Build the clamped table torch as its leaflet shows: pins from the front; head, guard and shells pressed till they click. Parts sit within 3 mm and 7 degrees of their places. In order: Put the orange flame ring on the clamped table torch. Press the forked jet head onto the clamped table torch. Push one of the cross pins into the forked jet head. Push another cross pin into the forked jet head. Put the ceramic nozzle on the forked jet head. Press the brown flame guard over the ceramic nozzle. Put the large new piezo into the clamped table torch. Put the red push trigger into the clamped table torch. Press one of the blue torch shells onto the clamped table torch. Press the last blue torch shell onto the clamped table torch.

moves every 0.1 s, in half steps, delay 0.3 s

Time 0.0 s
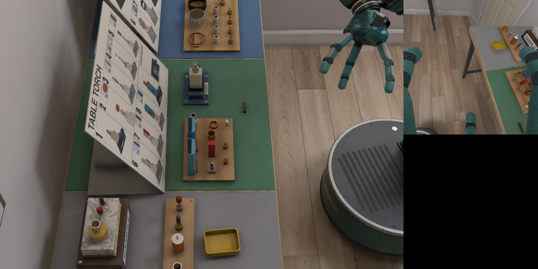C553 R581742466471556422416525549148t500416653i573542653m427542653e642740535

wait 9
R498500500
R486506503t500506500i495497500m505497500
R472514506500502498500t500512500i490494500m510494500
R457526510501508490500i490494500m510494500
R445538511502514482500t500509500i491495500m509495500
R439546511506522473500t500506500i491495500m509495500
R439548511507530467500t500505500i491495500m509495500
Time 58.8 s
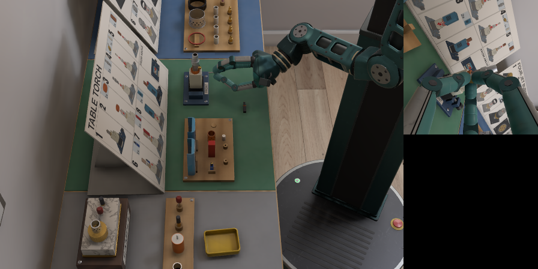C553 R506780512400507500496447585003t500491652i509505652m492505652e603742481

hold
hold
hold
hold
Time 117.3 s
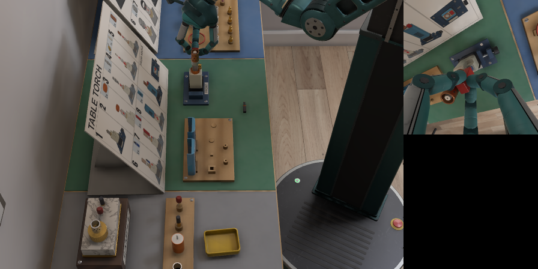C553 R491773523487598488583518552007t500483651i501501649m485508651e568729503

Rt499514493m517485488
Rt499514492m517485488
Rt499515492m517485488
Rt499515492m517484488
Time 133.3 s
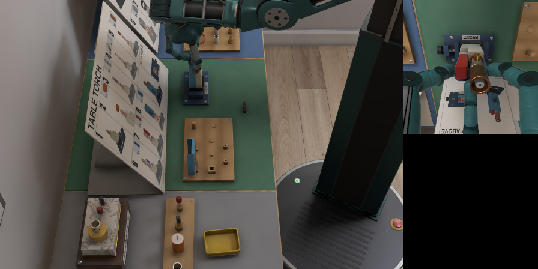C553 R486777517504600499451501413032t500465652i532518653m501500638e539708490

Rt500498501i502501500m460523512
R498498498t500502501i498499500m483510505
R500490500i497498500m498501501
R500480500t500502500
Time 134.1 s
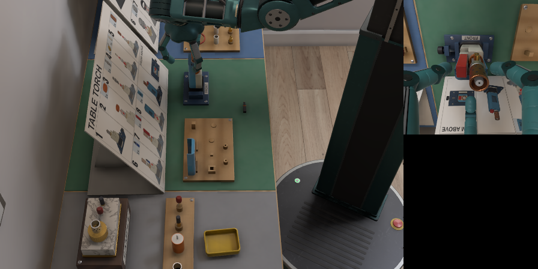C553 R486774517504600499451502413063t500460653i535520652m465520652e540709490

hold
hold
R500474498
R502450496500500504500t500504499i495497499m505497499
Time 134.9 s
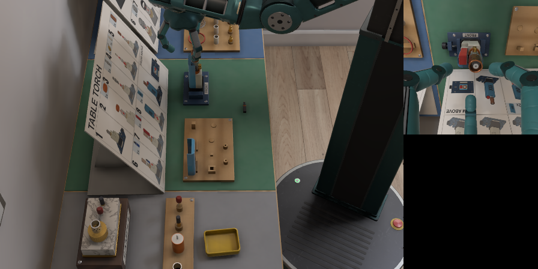C553 R486763516498600501451500413057t500463652i532518652m468518652e543713489

R513492423511476531500
R513508396507460515500t500499500
R510518391508448503500
R509522397510444497500
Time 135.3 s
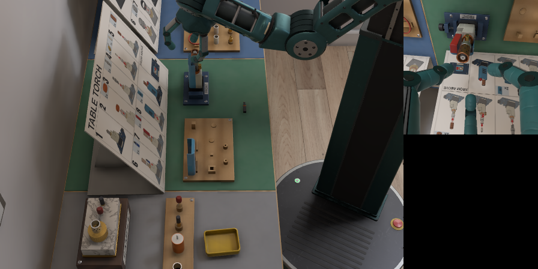C553 R488759506471595507461495408059t500462653i532519653m467519653e559727481

R509522403509442493500
R510522407509442487500
R508522409508444479500
R506520409507448469500
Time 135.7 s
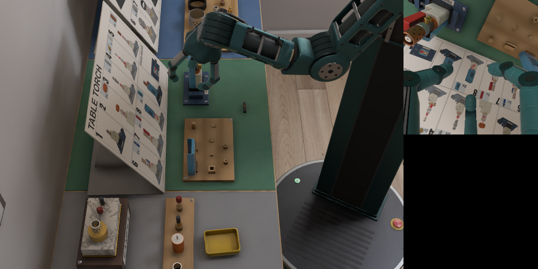C553 R490764481471596501505503400060t500462653i533519653m467519653e568733472

R505522403505454467500
R507528401503460470500
R506534413502472480500
R506536435501486490500
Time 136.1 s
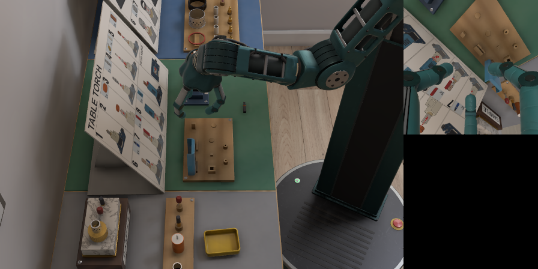C553 R492769460492600499542503409060t500462653i533519653m467519653e566731465

R505526465500496496500
R503514490
hold
R498502502500500500500
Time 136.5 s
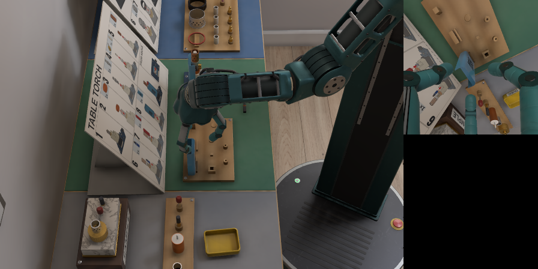C553 R494775449500600500551500414060t500462653i533519653m467519653e563728459

R498500500
hold
hold
R502510500
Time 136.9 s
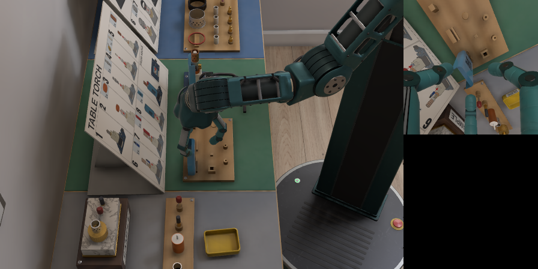C553 R494776449500600500551500414060t500462653i533519653m467519653e563728459

R502520500
R502524500
R500522500
R500516500
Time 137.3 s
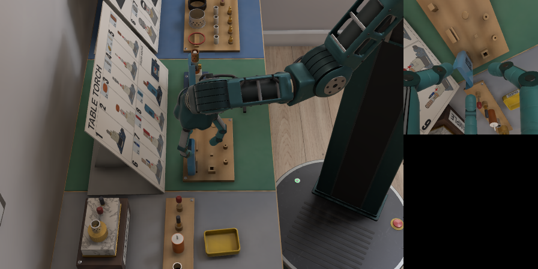C553 R494778449500600500551500414060t500462653i533519653m467519653e563728459

R500510500
hold
hold
hold
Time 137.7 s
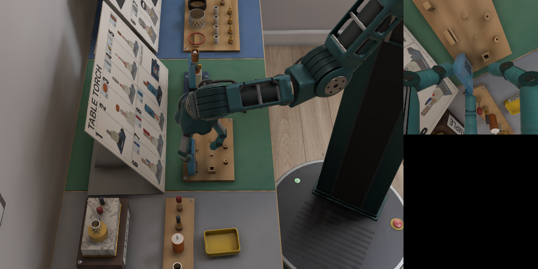C553 R494781449500600500551500414060t500462653i533519653m467519653e563728459

Rt500505500i495497500m505497500
hold
Rt500505500i495497500
Rt500500499i495497500m500500499
Rt500514495i484491493m517490493
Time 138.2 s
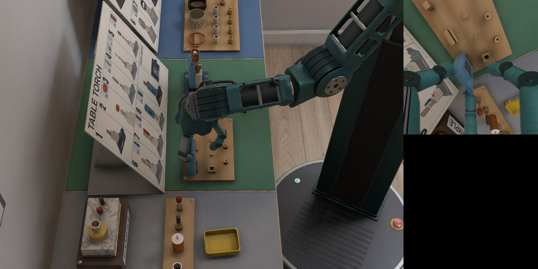C553 R494781449500600500551500414054t500465653i530517653m469518653e563728459

Rt500527488i470482482m533481482
Rt500536483i463478472m543475472
Rt500535483i474485480
R500498500t500535483i490494494
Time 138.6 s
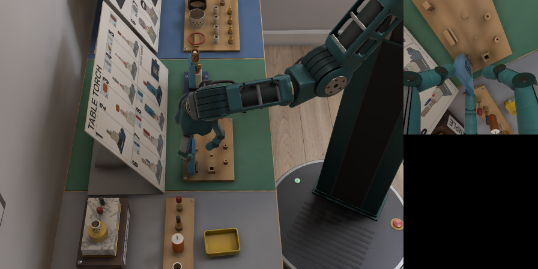C553 R494781449500600500551500414039t500467652i514508647m471517652e563728459

R500494500i503502508
R500488500t500533485i508504511m540477475
R500484500t500530487m538478478
R500482500t500528488i505503503m535480481
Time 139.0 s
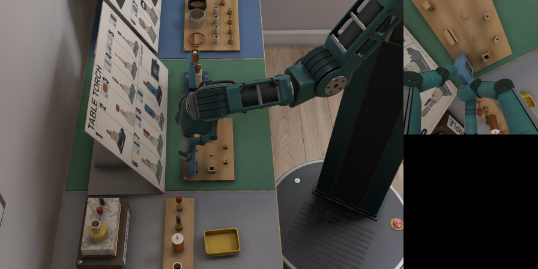C553 R494781449500600500551500414034t500468652i491495632m471517652e563728459

R500478500t500524490i507504503m529483486
R500482500t500519493i511506506m523487491
R502490500t500517494i512507507m520489493
Rt500518493i507504504m522488491
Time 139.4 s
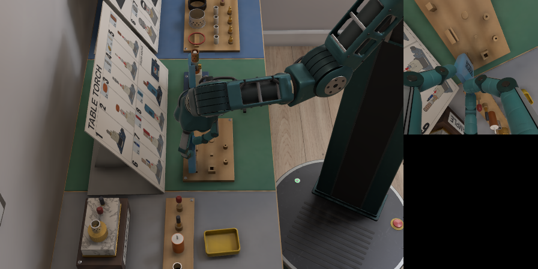C553 R494777449500600500551500414028t500467653i500500640m471517652e563728459

R500500500t500522491i497499498m527484487
Rt500525489i491495493m531482484
R505494510t500528488i488493492m535480481
R514480527i492496495
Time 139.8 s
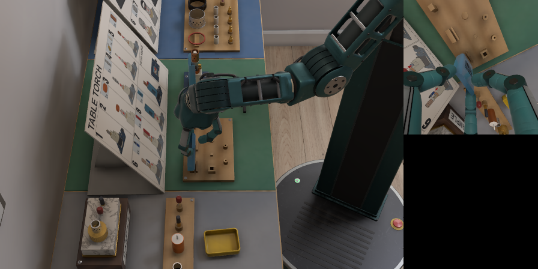C553 R494776449500600500551500414033t500467652i507504644m471517652e563728459

R529476552499500506500i497498499
R543484577497500514500t500526489i502501502m533481483
R550494590498500528500t500524490i505503503m531482484
R550498592500500544500t500523491i506503504m529483486
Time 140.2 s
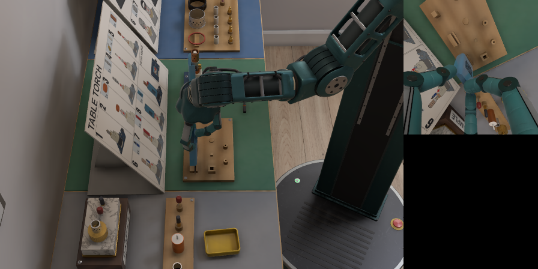C553 R496773454498600500551500414029t500468652i498499638m471517652e567731462

R545496598504500544500t500522492m528484487
R536496611509502529500m529484487
R520496613510502501500t500523491i499500500m530483486
R501498606505502469500
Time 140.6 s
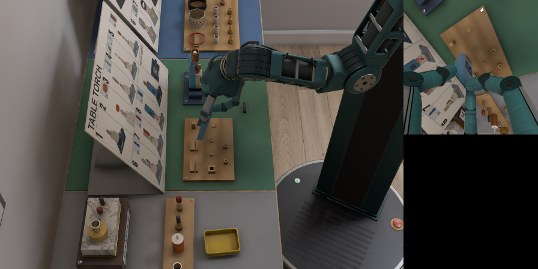C553 R506772474472596499549513414030t500468652i503502642m470517652e591741474

R485498606500500454500
R478498610496500454500
R477502604495500466500t500522491i501500500m529484486
R479508584499500484500
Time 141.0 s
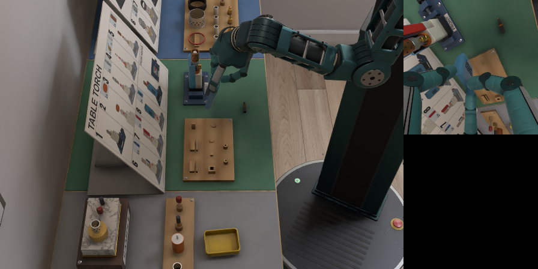C553 R508771498486599502550509414030t500468652i502501642m471517652e586740478

R485510556m528485487
R490508523m529484486
R494506503t500523491i499500499m530484485
Rt500524491i498499499m531483485
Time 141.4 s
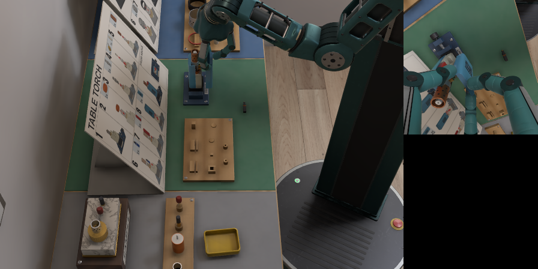C553 R504773516502600500551499414030t500468652i503502642m471517652e573735486

hold
hold
hold
R490500501500500504500t500523491i502501501m530484486
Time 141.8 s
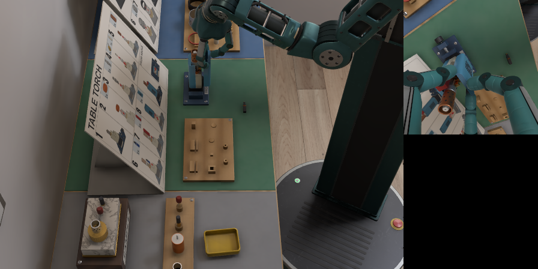C553 R503773517502600500551500414029t500468652i502501641m471517652e572735486

R478500502501500506500t500522491m529485486
R476502500i503502502m528485487
R480502500i502501501m528485487
R488504501t500523491i499500500m530484486
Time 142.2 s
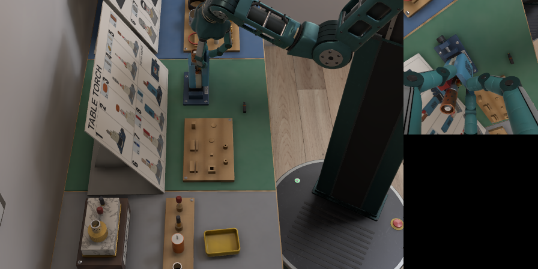C553 R500773517499600501551501414030t500468652i503502642m471517652e572734486

R494504501t500524490i497499498m531483485
R498506500m532483484
R500506500m532483484
R502508500m531484485
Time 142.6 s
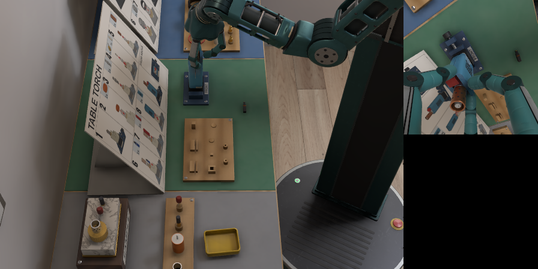C553 R497774517499600501551501414029t500468652i502501642m471517652e569733486

R500508500t500523491i501501501m531484486
R500506500m530484486
Rm530485486
Rm530485486
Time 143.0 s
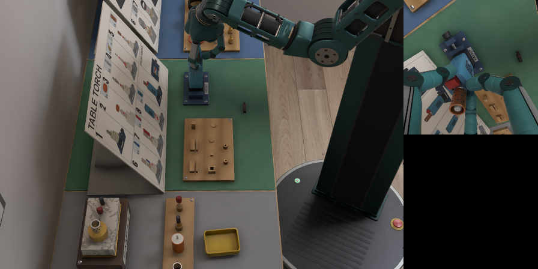C553 R498776517499600501551501414029t500468652i501501641m471517652e570733486

Rt500522491m530485486
R500500500m530485486
R500506500m530485486
R500514500t500523491m530485486
R502518500m531485486
R502524500i499500499m531484485
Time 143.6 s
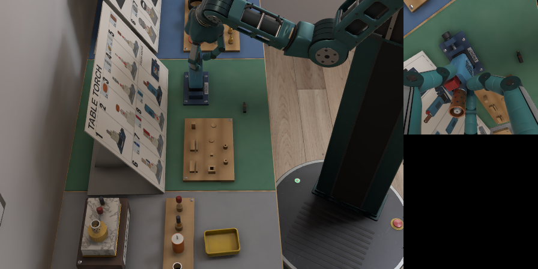C553 R498776517499600501551501414030t500468652i502501642m471517652e570733486

R502530500t500524490m532484485
R502534500
R502532500498500496500t500526490i498499499m532481484
Rt500527488i496498497m535480481
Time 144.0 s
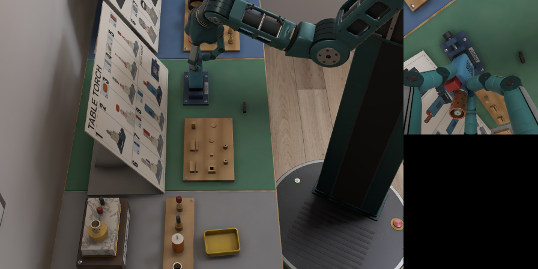C553 R497777517497600501551502414029t500468652i502501641m471517652e570733486

Rt500529487i494496496m537479479
hold
hold
R502514498
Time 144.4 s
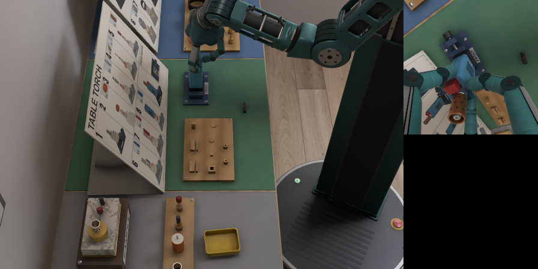C553 R497778517496600500551502414029t500468652i502501641m470517652e571734486

R502504498
R500500500
R500498500t500528488i496497497m536479481
R502498500
Rt500527488i496498497m535480481
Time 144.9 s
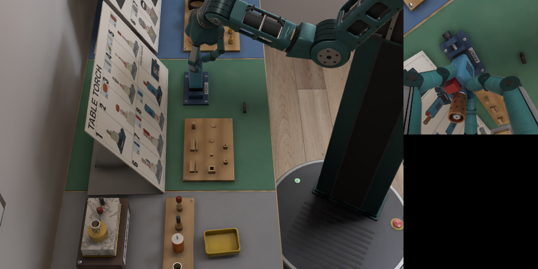C553 R497778517498600500551501414028t500468652i502501641m470517652e571734486

hold
Rt500526489i498499498m533481482
Rt500520493i499499499m526485489
Rt500507498m509495497
Rt500499500i501500500m500500501
Rt500499500m499501500
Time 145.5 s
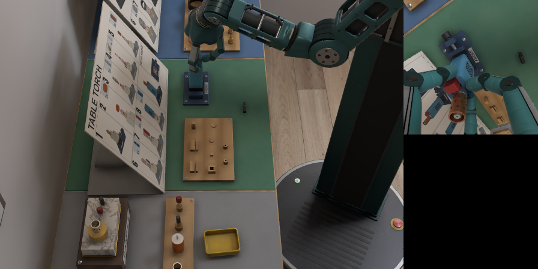C553 R497778517498600500551501414032t500466652i502501641m469518653e570734486

Rt500499500i502501501m499501500
Rt500499500i502501501m499501500
Rt500495499i509505503m496502499
Rt500491500i521512508m494503500
Rt500493500i525515509
Rt500498500i522513507m499501500
R500498500t500503500i514508504m502499500
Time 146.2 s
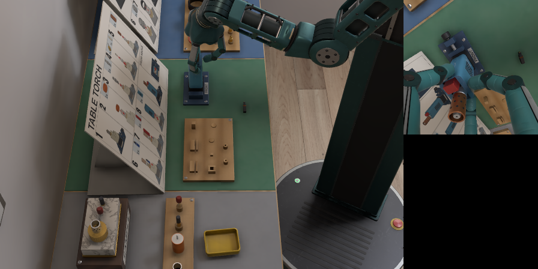C553 R497778517498600500551501414049t500459652i514508646m464521652e570734486

R500490500m503498500
R500480500i504502501
R500472500
R500464498
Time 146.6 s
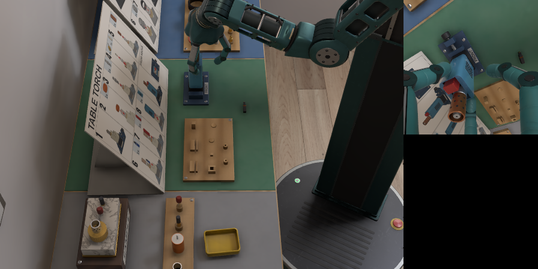C553 R498776517498600500551501414061t500461652i532519652m465520653e570733486

R500452498
R502442498502500502500
R512442497505500510500
R523446492505500516500
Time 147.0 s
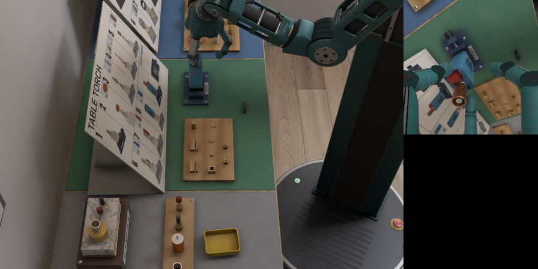C553 R498769517498600500551501414062t500461652i533519652m466520653e568733487

R537452487506500520500
R545456484508500519500
R543468484508500517500
R535480487505500514500
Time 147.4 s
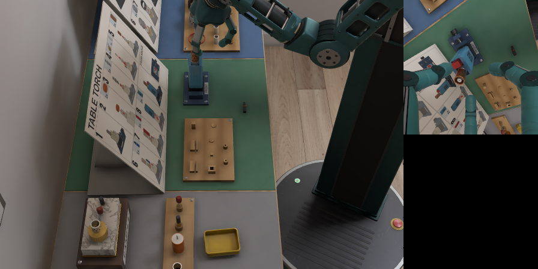C553 R502757515487599504550510414062t500461652i533519652m466520653e573735485

R523490492503500510500
R512496497
hold
R500500500500500500500
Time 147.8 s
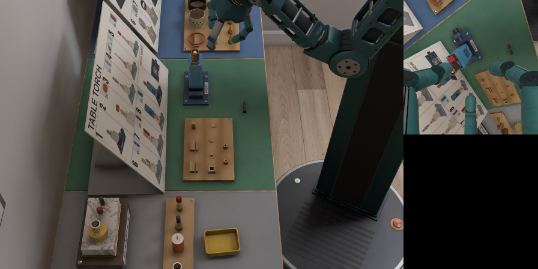C553 R509752513476597508549519415062t500461652i533519652m466520653e583739482

hold
hold
hold
hold
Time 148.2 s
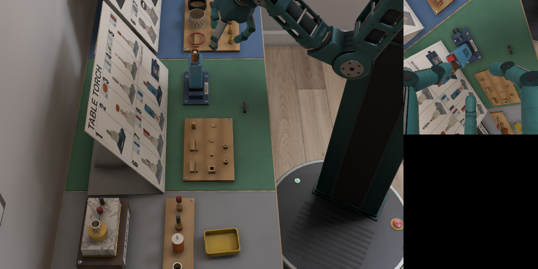C553 R509752513476597508549520415062t500461652i533519652m466520653e584739482

hold
hold
hold
hold
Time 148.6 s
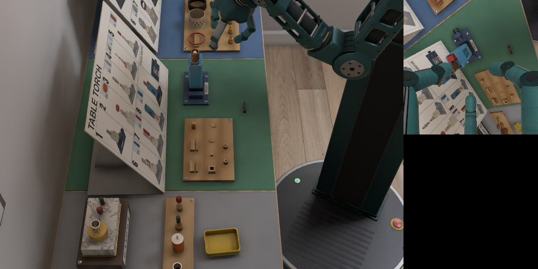C553 R509752513476597508549520415062t500461652i533519652m466520653e584739482

done
